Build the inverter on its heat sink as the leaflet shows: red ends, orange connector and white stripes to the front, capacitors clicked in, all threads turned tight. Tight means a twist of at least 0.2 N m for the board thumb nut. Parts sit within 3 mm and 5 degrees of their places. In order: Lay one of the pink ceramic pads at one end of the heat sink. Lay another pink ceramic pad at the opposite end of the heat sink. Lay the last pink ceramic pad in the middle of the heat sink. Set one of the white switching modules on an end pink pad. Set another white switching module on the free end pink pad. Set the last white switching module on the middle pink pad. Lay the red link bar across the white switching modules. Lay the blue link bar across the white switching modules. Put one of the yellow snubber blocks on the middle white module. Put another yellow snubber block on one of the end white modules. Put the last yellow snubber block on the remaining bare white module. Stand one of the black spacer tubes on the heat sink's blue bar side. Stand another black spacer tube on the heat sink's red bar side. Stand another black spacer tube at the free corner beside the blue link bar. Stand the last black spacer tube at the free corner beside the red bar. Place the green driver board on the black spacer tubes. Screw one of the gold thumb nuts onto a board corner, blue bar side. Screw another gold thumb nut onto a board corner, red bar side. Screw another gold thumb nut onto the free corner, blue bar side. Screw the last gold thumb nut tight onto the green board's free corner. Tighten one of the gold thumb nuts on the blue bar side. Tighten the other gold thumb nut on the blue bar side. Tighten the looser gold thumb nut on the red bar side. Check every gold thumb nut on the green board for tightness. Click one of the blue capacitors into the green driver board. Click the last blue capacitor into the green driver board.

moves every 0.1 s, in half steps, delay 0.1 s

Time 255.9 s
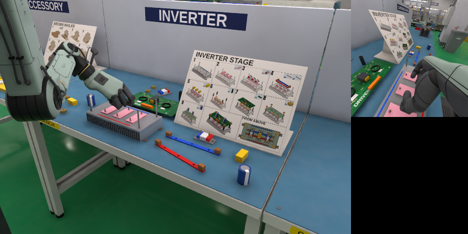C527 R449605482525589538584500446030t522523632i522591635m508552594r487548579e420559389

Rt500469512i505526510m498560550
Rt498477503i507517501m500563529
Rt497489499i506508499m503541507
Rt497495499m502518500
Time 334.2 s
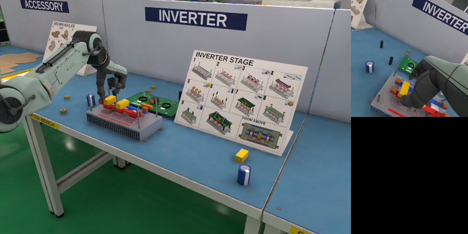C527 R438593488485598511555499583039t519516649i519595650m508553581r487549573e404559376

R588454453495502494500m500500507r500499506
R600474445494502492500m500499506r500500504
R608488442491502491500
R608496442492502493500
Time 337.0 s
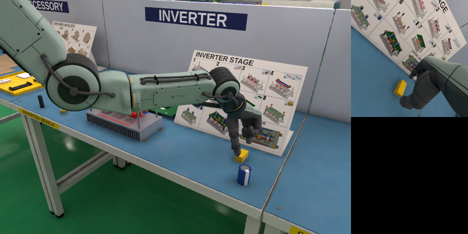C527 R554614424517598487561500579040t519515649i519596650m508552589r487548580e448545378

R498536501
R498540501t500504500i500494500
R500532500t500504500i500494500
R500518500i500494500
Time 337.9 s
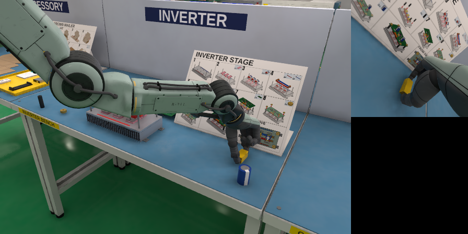C527 R554622425517598487561500579028t519522649i520585650m508552589r487548579e450544379

Rm500500496r500500496
Rt501515497i502486497m500500496r500500497
R500498500m500500496r500500497
R498476501t501514498m500500496r500501497
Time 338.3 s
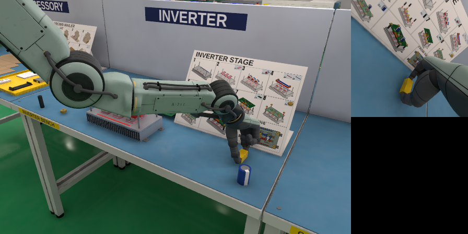C527 R553622425517598487561500579026t519523649i520585650m508552583r487548574e450544379

R496448502
R492422506m500500496r500501497
R486404508
R468402517m500501497r500501497
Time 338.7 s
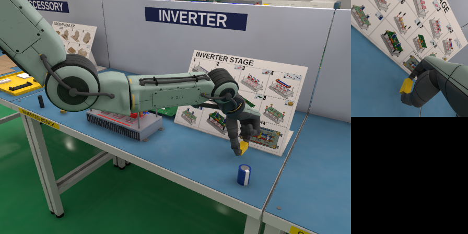C527 R552609426517598488561499579026t519523649i520585650m508553578r487550570e446546378

R451406527501498502500
R429420537
R412438547498498501500m500501499r500502499
R399462553498496501500
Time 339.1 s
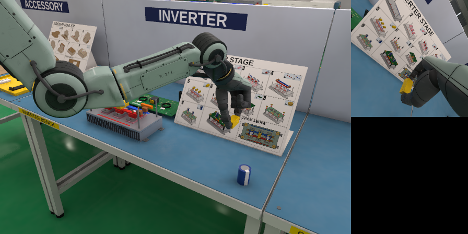C527 R539590432517598488560499580027t519523649i520585650m508554576r487550568e436551379

R392482558
R391494559499498503500
R391500559
R390502557501496502500
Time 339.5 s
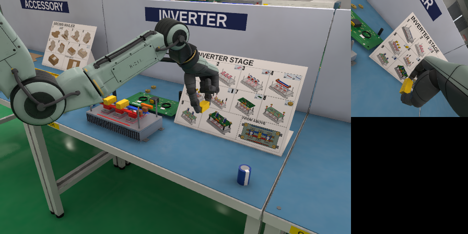C527 R516586444518598488559500581027t519523649i520585650m508554576r487552567e422556379

R392500556
R392500556
R392502556499496503500
R392508558
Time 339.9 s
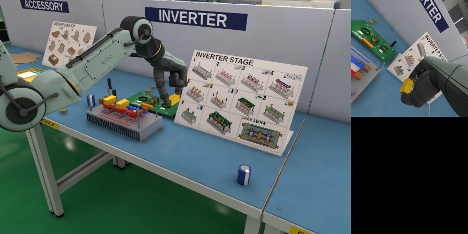C527 R492586457518598488557499582027t519523649i520585650m508554576r487552567e412558377

R392514558500496500500
R399524553
R413538545501498502500
R440548532
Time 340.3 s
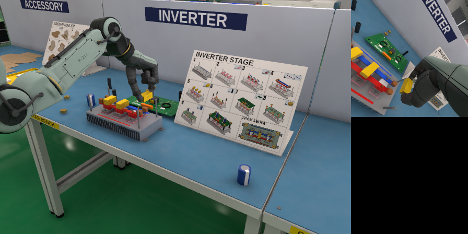C527 R469590469518598488555500583027t519523649i520585650m508554576r487552567e405559376

R468552517
R487538506
hold
hold
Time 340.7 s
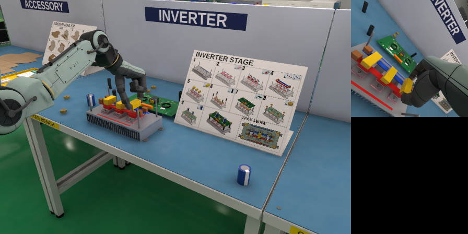C527 R462599473518598488555500584027t519523649i520585650m508554576r487552567e404559375

hold
hold
R503500501
R503500503
R503500503501500502500
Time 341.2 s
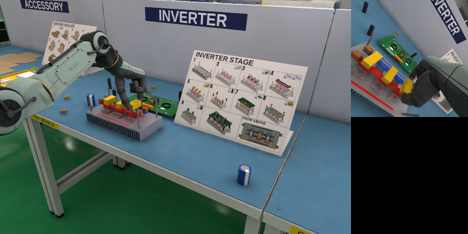C527 R462599473517598489555500584027t519523649i520585650m508554576r487552567e404559375

R503504501
R502508499
R500508500
R500508500
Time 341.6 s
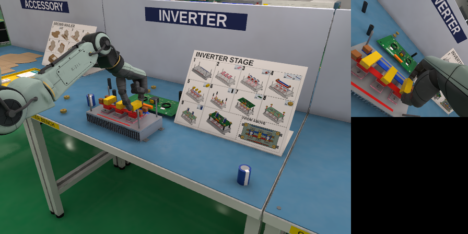C527 R463600473517598489555500584027t519523649i520585650m508554576r487552567e404559375

R500508500
R500508500
R500508500
R500508500
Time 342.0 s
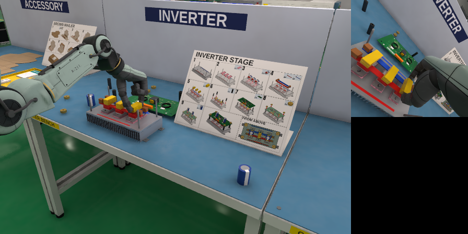C527 R463602473517598489555500584027t519523649i520585650m508554576r487552567e404559375

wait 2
Rt501510498i501490498
Rt500503500i500497500
Rt500499500i500501500
hold
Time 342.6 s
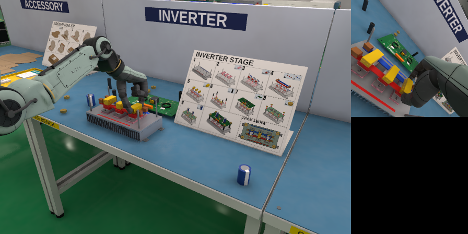C527 R463603473517598489555500584030t519521649i520586650m508554576r487552567e404559375

Rt500499500i500501500
R500498500
R500486500t500497500i500503500
R500472500t500495500i500507500m500499505r500498504
R500468500t501496500m500499507r500499506
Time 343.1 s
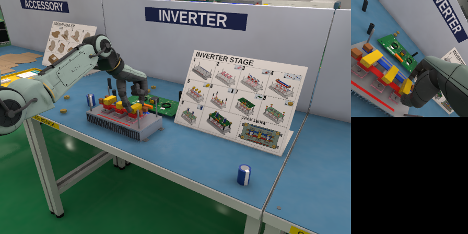C527 R463600473517598489555500584034t519518649i520590650m508554577r487552568e404559375

R500472500t501499500m500500507r500499506
R500484500t501502500m499500507r500499506
Rt500502500m499499506r500498505
Rm500499505r500498505
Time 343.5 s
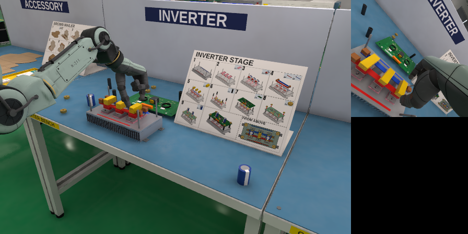C527 R463596473517598489555500584036t520518649i520594650m508553587r487549577e405559376

hold
R497498503t500502500i500498500
R487488524501500502500t500505500i500494500
R474480549503500503500t500508500i500491500
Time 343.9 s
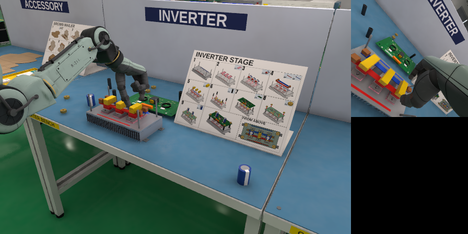C527 R461595475516598489555500584032t520520649i520591650m508552589r487548580e405558377

R461482577504500505500t500510500i500494500
R448490599503500507500t500504500i500494500
R444492607506500508500t500504500
R443496610507500510500t500502499i500494499
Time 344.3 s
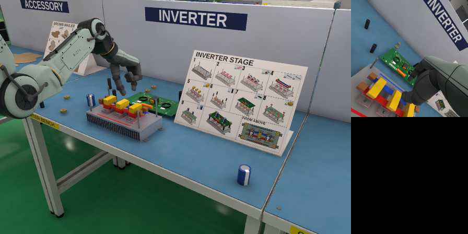C527 R451592495512599492555500584020t520528649i520583650m508552589r487548580e407555392

R443500610507498510500t500501500i500499500
R442502608506498508500t500501500
R442508608508500507500i500501500
R444514607509500509500
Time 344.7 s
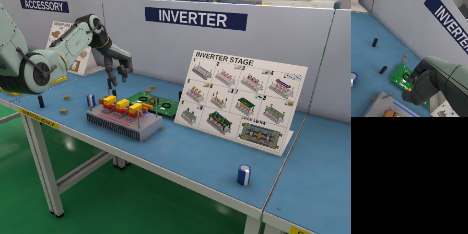C527 R438593520505600496555500584018t520530649i520582650m508552589r487548580e407547410

R450526593506500508500
R461538573505500506500
R476546544506500504500
R489546520
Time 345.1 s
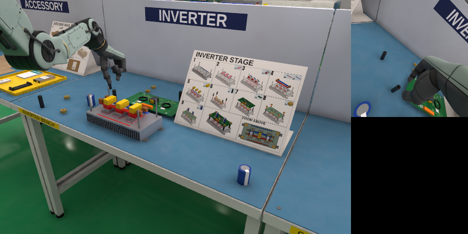C527 R428601536501600499555501584018t520530649i520582650m508552589r487548580e405539424

R498528505
R502510499
hold
hold
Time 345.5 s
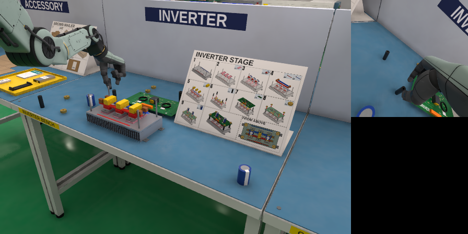C527 R428604537500600500555500584018t520530649i520582650m508552589r487548580e405538424

R502522499t500502500i500498500
R502544499t499505500i500495500
R502546499
R501532502t500505500i501495500
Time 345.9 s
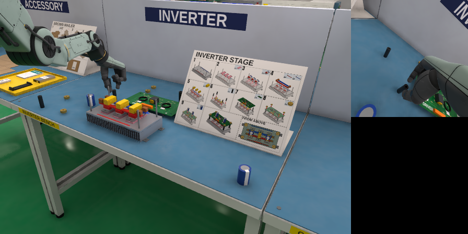C527 R428612537500600500554500584012t519534649i520578650m508552589r487548580e405537425

R500516500t500504500i500495500
R499506498t500504500i500495500
Rt500504500i501495500
Rt500505500i501495500
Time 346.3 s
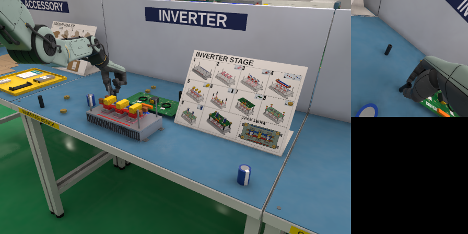C527 R428614537500600500555500584005t519539649i521573650m508552589r487548580e406537426

Rt500502499i500497499
Rt501506498i501494498m500500498r500500498
R500500500t501511496i501490496m500500496r500500496
Ri502490497
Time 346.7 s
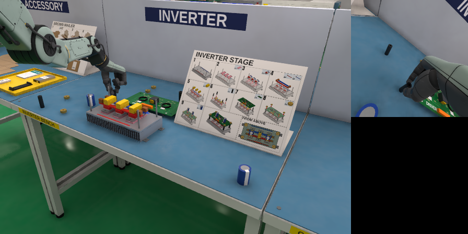C527 R428614537500600500555500584003t519540648i521571650m508553587r487548578e405537426

Rt502511497i502489497m500500496r500500496
Rm500500496r500500497
R500494500m500500496r500500497
R500472500t502511497m500500496r500501497
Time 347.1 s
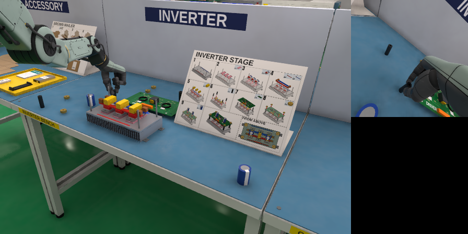C527 R428613537500600500555500584002t519540648i522571650m508553582r487548573e405537426

R501446497
R501420493500502500500m500500496r500501497
R500404487500504500500
R502404471498510501500m500501497r500501497
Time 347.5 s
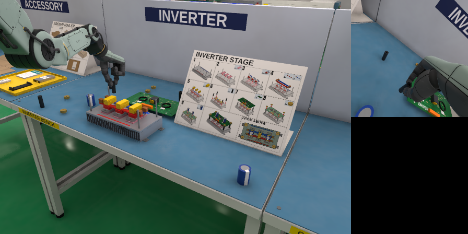C527 R428597536500600501556499583002t519540648i522571650m508553578r487550570e405540422

R502414451498518501500
R503434430498526501500
R505462410498532501500r500502499
R504484408498534501500
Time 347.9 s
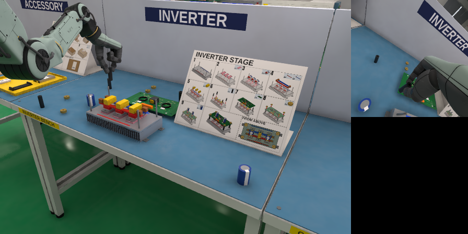C527 R429582521500600501570499571003t519540648i522571650m508554576r487551568e403546412

R503500424497528499500
R502506451497518499500
R502508479
hold
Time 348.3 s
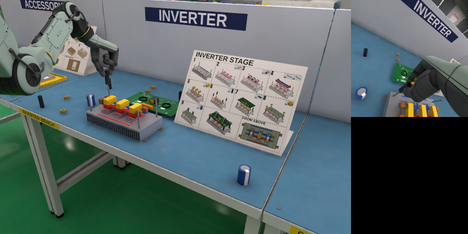C527 R430583509500600501580499561003t519540648i522571650m508554576r487552567e401550404

hold
hold
R499500498
R499500498501500497500t503511497
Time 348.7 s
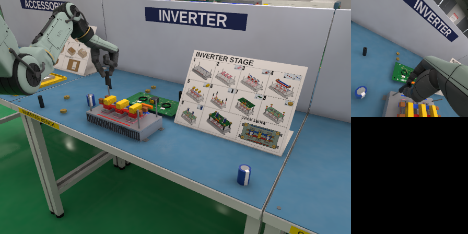C527 R430583509500600500580500561003t519540648i522571650m508554576r487552567e401550405

R499500498502500495500
R498500496504500494500
hold
R497504499502500499500
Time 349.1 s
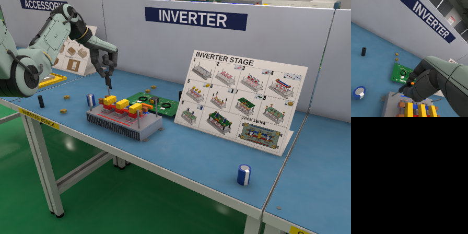C527 R430583509504600502579496561003t520540648i522571650m508554576r487552567e401551403

R498508501
R500510500
R501508502
R502508499
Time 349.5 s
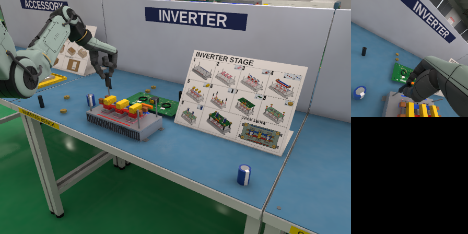C527 R429585509504600503579495561003t520540648i522571650m508554576r487552567e400551403

R502506499
hold
hold
hold
R499524498
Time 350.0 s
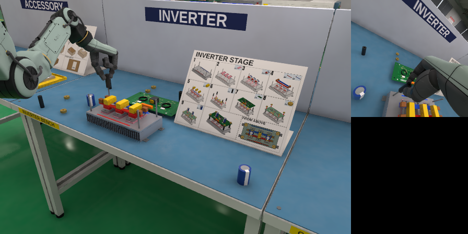C527 R430586509504600503579495561003t520540648i522571650m508554576r487552567e401551402

R499550498
R499564498
R500564500
R500552500
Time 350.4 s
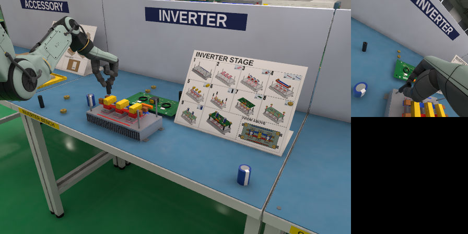C527 R429597509504600502579496561003t520540648i522571650m508554576r487552567e400552400

R500532500
R500514500
hold
hold
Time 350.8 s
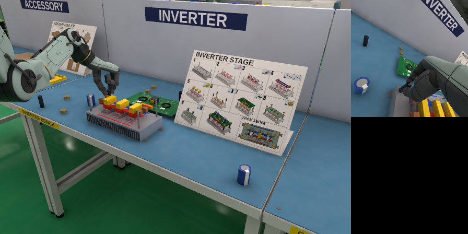C527 R430603509504600503579495561003t520540648i522571650m508554576r487552567e400553400

R500500500t502508498i501492497
Rt501503499i500497499
Rt500499500i500501500
hold
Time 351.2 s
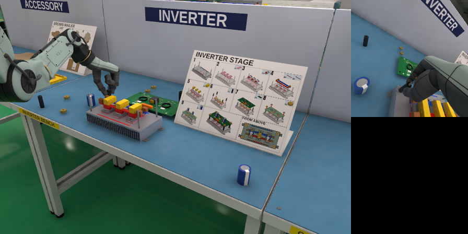C527 R429603509504600503579495561005t520539648i522572650m508554576r487552567e400553400

Rt500499500i500501500
Ri500501500
R500498500t500499500
R500476500t500496500i499504500m500500501r500500501
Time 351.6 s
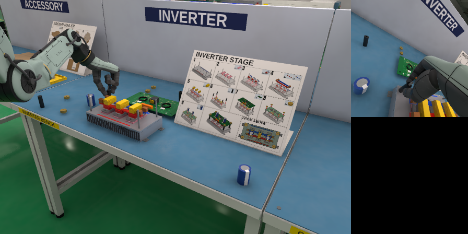C527 R429603509504600503579495561007t520538648i522573650m508554576r487552567e400553400

R496452500t500492500i499508500m500501504r500498505
R467438504500496500500i499508500m500499505r500499506
R433440509498492501500t500496500i499505500m500499509r500499506
R407456512498488501500m500500505r500499506
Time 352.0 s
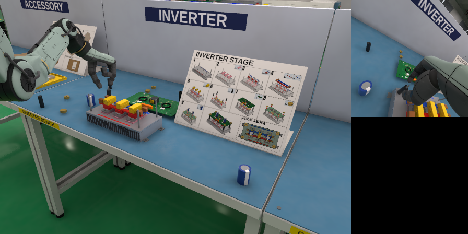C527 R422591510503600503578495563018t519530648i521582650m508553582r487551573e398552401

R392474514498486501500m499501504r500498505
R386488515496486502500m499500503r500498504
R386494515497486503500m500500503
R386498515499486503500
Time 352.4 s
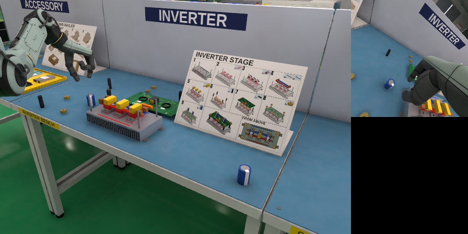C527 R397587513503600502570497571019t519530648i520582650m508553587r487548579e391550404

R386500515499486503500m500500502r500500501
R386504515499486503500
R387506517499486503500m500499501
R388516514497484503500
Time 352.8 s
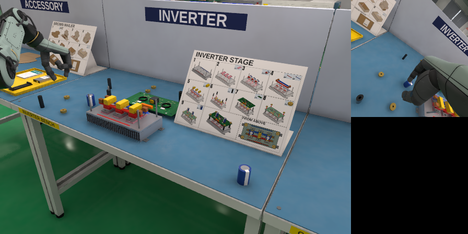C527 R372588516502600501563498578018t519530648i520582650m508553589r487548580e382547409

R392528514497486503500
R411544512499488503500
R433558509501492502500
R462560504501496502500
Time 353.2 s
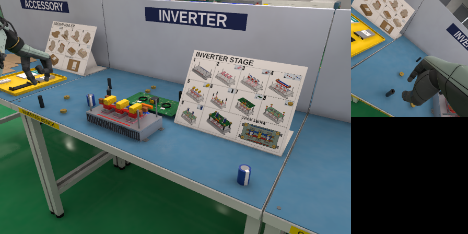C527 R352597519501600499555500583018t519530648i520582650m508552589r487548580e374543413

R484550503501498502500
R498532501
R502510499
hold
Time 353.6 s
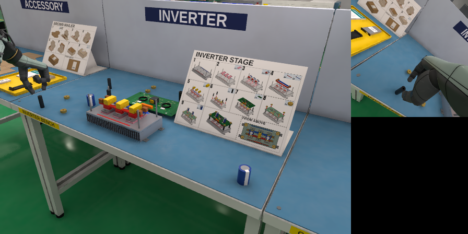C527 R349604519500600500555500584018t519530648i520582650m508552589r487548580e373542414

hold
R500524500t500501500i500497499
R500544500t500504500i500494500
R500544500t500504500
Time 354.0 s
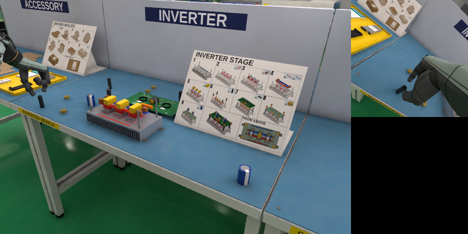C527 R349609519500600499555500584015t520531648i520579650m508552589r487548580e373542414

R501534502t500504500i501495500
R500518500t500504500i501494500
R502504499i501494500
Rt500503500i501495500
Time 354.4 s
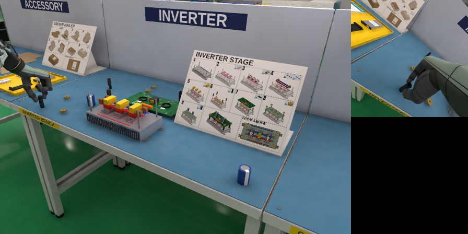C527 R349614519500600500555500584007t520536648i521572650m508552589r487548580e373541415

Rt500504500i501494500
Rt500501500i500498499
Rt500504499i500494498m500500499r500500499
Rt501509497i501491496m500500496r500500496
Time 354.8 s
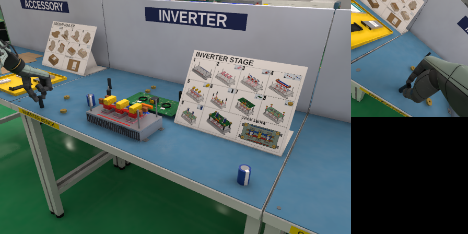C527 R349614519500600500555500584005t519537649i522570650m508552589r487548580e373541415

Rt502511497i502489497
Ri502490497m500500496r500500496
Rt502511497i502489497m500500496r500500497
R500494500m500500496r500500497
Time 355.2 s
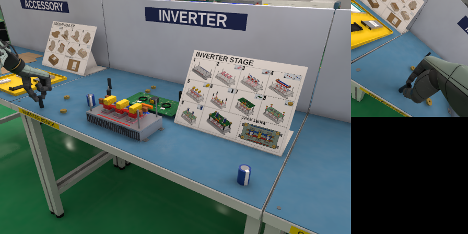C527 R350614519500600500555500584004t519538648i522569650m508552584r487548574e373541415

R500468500m500500496r500501497
R500440500
R505410497500498500500m500500496r500501497
R517398490500496500500
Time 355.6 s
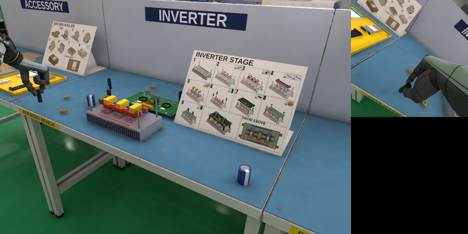C527 R350602519500600500554500584003t519538648i522569650m508552579r487549571e374543413

R545416477498494501500m500501497r500501497
R571444467498490501500
R593468457499486498500
R606480449499484498500m500501499r500501499
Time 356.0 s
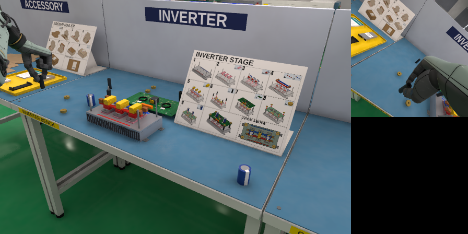C527 R364587513500600501548499588004t519538648i522569650m508553576r487550568e382549404

R613486444498482501500
R615488445498482501500
R615488445499484498500
R614488446499484498500
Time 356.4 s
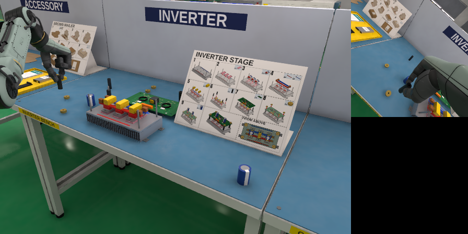C527 R389584500500600500536500593004t519538648i522569650m508554576r487551567e394556390

R606490449500484500500
R599490452500484500500
R583496460497488499500
R561502470497492499500
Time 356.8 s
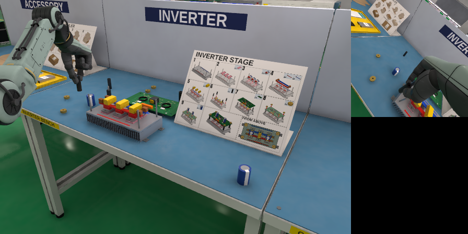C527 R411582490499600500525500597004t519538648i522569650m508554576r487551567e400558380

R535506484499496498500
hold
R500500500
hold
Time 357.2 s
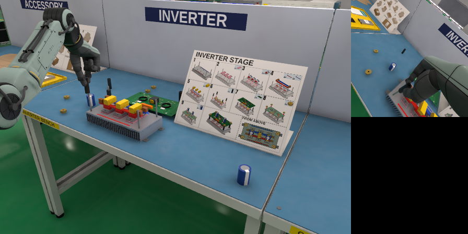C527 R415583488500600500523500597004t519538648i522569650m508554576r487551567e401558378

R500500500
hold
R500500500502500499500
R500500500504500498500
R500500500503500497500
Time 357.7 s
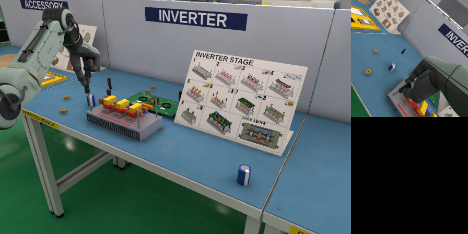C527 R415583488501600501523499597004t519538648i522569650m508554576r487551567e400559378

R500502500504500498500
R500506500
R502508499t503511497
R503508501
